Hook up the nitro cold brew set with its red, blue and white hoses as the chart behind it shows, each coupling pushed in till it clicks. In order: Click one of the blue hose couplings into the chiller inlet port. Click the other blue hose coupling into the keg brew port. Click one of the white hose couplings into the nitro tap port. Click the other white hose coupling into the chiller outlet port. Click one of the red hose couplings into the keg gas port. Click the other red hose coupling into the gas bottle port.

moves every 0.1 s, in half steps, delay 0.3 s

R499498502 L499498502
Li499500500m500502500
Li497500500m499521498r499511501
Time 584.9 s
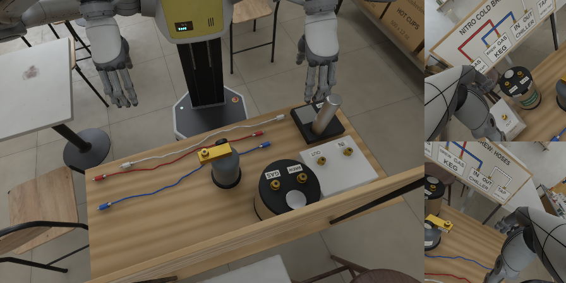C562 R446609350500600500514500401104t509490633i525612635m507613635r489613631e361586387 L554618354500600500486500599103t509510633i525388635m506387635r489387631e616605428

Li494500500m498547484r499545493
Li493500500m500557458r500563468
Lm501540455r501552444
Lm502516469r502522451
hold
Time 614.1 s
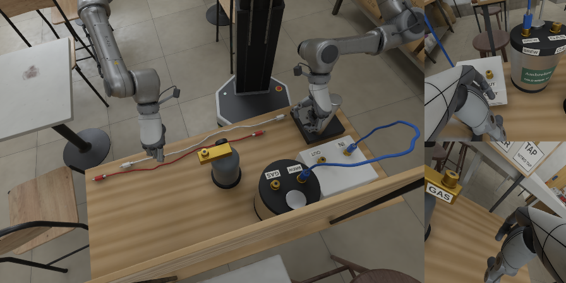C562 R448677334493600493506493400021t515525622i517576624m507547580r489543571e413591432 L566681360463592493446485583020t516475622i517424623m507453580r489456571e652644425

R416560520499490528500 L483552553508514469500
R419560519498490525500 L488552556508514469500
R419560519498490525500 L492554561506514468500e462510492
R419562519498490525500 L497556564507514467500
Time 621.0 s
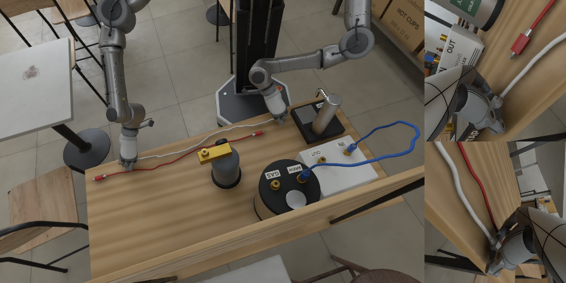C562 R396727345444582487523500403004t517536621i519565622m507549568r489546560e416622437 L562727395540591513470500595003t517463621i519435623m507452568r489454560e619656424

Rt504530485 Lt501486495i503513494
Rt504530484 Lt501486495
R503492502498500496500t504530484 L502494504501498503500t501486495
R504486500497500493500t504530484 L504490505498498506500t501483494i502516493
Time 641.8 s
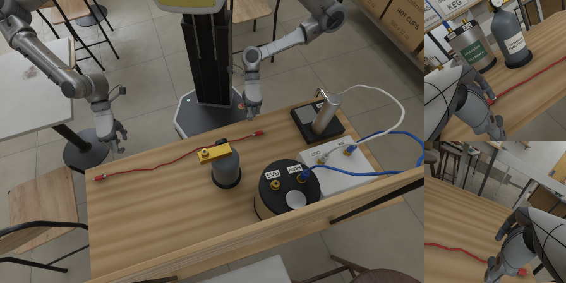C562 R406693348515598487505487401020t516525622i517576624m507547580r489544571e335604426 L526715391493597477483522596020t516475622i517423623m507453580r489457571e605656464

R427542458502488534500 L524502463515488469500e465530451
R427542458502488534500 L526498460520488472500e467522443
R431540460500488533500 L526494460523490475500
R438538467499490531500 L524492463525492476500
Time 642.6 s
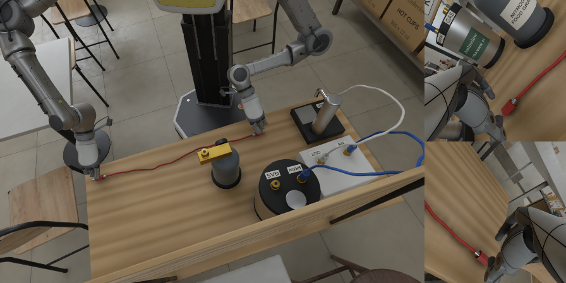C562 R375711331472595488526496404020t516525622i517576624m507547580r489544571e345603413 L536715378537593500478509597020t516475622i517423623m507453580r489457571e591667446

R498510499499498509500 L499508497509496482500
R499506502498498506500 L500506500506498487500
hold
hold
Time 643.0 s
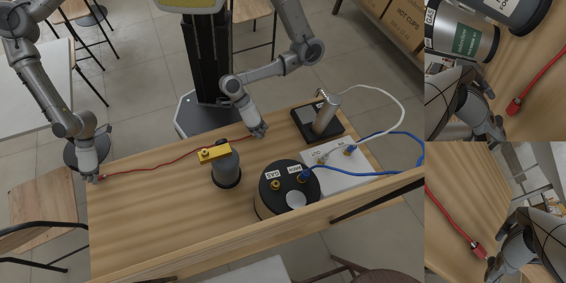C562 R371716329461591488531500405020t516525622i517576624m507547580r489544571e349605409 L538716375552585514474501596020t516475622i517423623m507453580r489457571e583671436

hold
hold
hold
L502500501
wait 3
R501512503500504500500 L501512503500498500500e496502495
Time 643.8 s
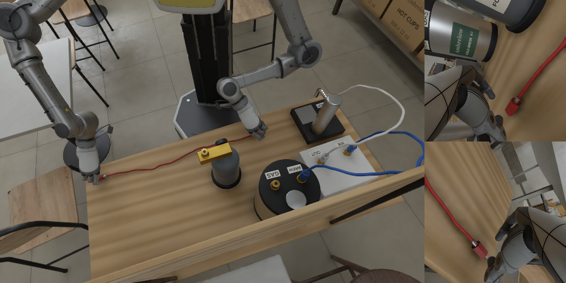C562 R370717329460591487531500405020t516525622i517576624m507547580r489544571e350606409 L538717375555582515473500596020t516475622i517423623m507453580r489457571e581672434

R501526503500506500500 L500526504500496500500e492504497
R502536504500506500500 L497536505
R501538503t500501500i500498500 L498538503t500499500i500501500
R501532503t501504500i501495500 L500532504t501495500i500505500
R501520503 L501520503
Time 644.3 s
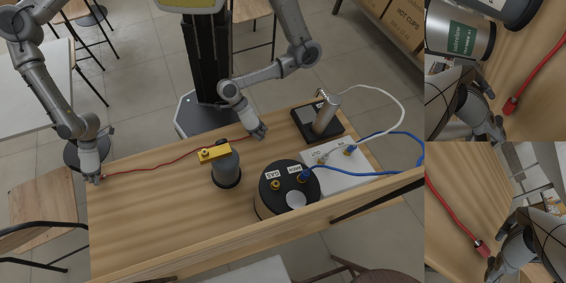C562 R370720329460591488529500404020t516525622i517576624m507547580r489544571e351609409 L538720375555582516472500596020t516475622i517423623m507453580r489457571e580672434

R501508503t501504500i501496500 L501508503t501495500i501505500
Rt500502500i500497499 L500502500i500503499
Rt501512497i502487495m500500498r500500498 Lt501487496i502513495m500500497r500499498
Rt501519494i503481491m500500496r500500497 Lt502481494i504519492m500500496r500500497
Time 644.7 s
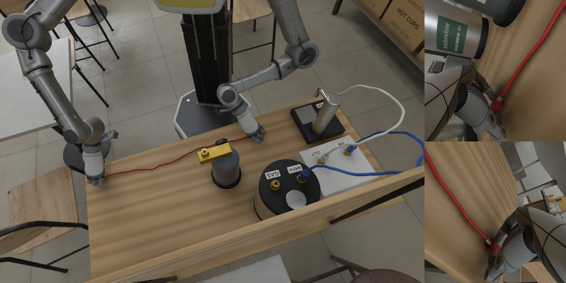C562 R370727329459591489527500404015t516528622i518572624m507547580r489544571e353614408 L538727376555582517472500596014t516471622i518427623m507453580r489457571e578673436

Rt502525490i504477488r500500497 Lt502475490i504523488r500500497
Rt502526490i504478488m500500497r500500497 L501498503t501480493i503519491m500500497r500500497
Rt502526489i504478488m500500497r500500497 Lt501483494i501516493m500500497r500500497
Rt502525489i503478487m500500497r500500497 Lt501481493i502517492m500500497r500500497
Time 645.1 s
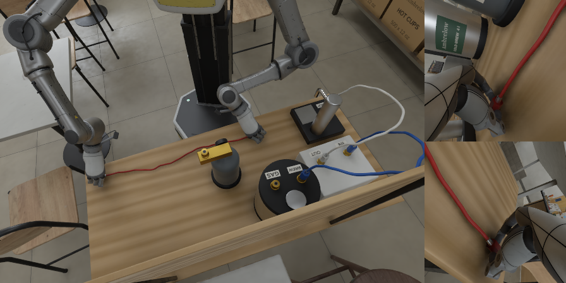C562 R370727329459591488527500404007t517533621i519566621m507547578r489544569e353615408 L538727376555582516472500596006t517465621i519433622m507453578r489456569e578673436

Rt503528488i504474485m500500497r500501497 Lt502478491i504520490m500500497r500499497
Rt503528488i505474484m500500497r500501497 Lt502477491i503521490m500500497r500499497
Rt503528488i506473483m500500497r500501497 Lt503474489i503524487m500500497r500499497
Rt503528487i507472481m500500497r500501497 Lt503473488m500500497
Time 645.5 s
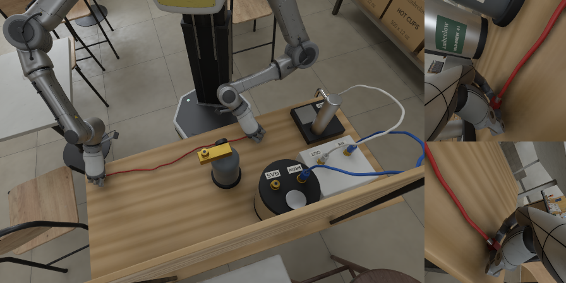C562 R370727329459591488528500404003t518536620i520564621m507548574r489544566e353615408 L538727376555582516472500596003t517464621i520435621m507453574r489456565e578673436

Rt502527487i506472481m500501497 Lt503472487i505525485m500499497r500499498
Rt502527487r500501499 Lt503471487i505526485
Rt502527487r500501499 Lt503471486i505526484m500498499r500498499
Rt503527487 Lt503470486i505527484
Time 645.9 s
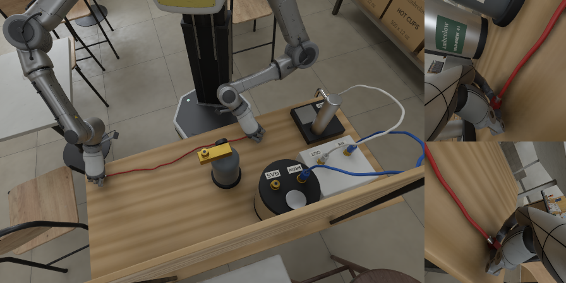C562 R370727329459591488528500404002t518538620i519564622m507548570r489545562e353615408 L538727376555582516472500596003t517464621i519435622m507453570r489455562e578673436

Rt503527488 Lt503470485i505528483
Rt503527488 Lt504469485
Rt503527487 Lt504469484i506528482
Rt503528487 Lt504469484
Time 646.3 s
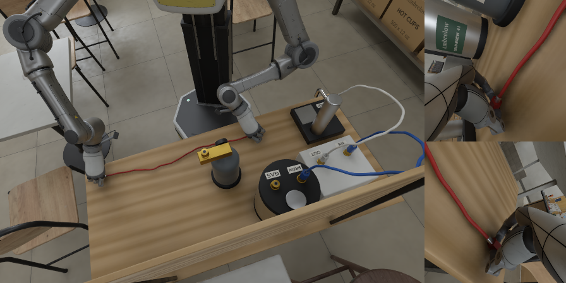C562 R370727329459591488528500404003t518537620i519564622m507549568r489546560e353615408 L538727376555582516472500596004t517463621i519435622m507451568r489453560e578673436

Rt503528487 Lt504469484
Rt503528487 Lt504469485
Rt503528487 Lt504469485
Rt503528487 Lt504469485
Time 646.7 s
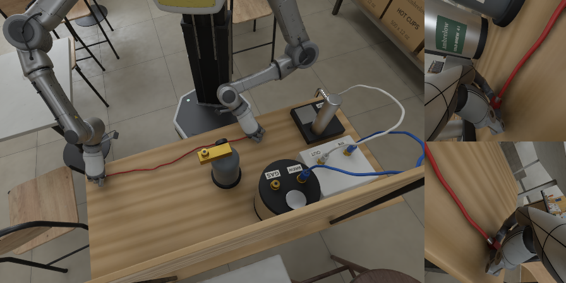C562 R370727329459591488528500404003t518537621i519565622m507549568r489546560e353615408 L538727376555582516472500596004t517463621i519435622m507451568r489453560e578673436

Rt503528487 Lt504469484
Rt503528487 Lt504469484
Rt503528487 Lt504469484
Rt503528487 Lt504469485
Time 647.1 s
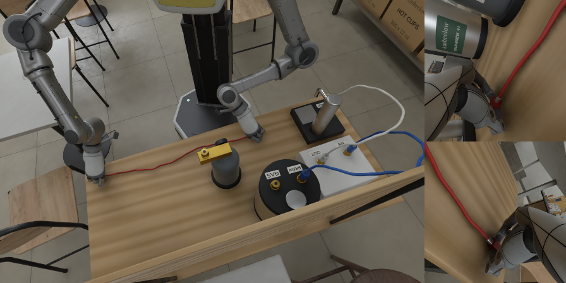C562 R370727329459591488528500404003t518537621i519565622m507549568r489546560e353615408 L538727376555582516472500596004t517463621i519435622m507451568r489453560e578673436

Rt503528487 Lt504469485
Rt503529487 Lt504469485
Rt503529487 Lt504469484
Rt503529487 Lt504469484
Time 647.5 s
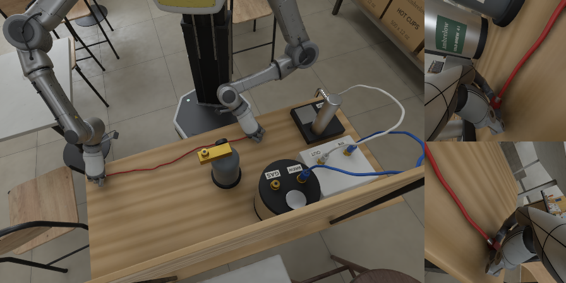C562 R370727329459591488528500404004t517537621i519565622m507549568r489546560e353615408 L538727376555582516472500596004t517463621i519435622m507451568r489453560e578673436

Rt503529487 Lt504469484
Rt503529486 Lt504469485
Rt503529486 Lt504469485
Rt503529486 Lt504469485
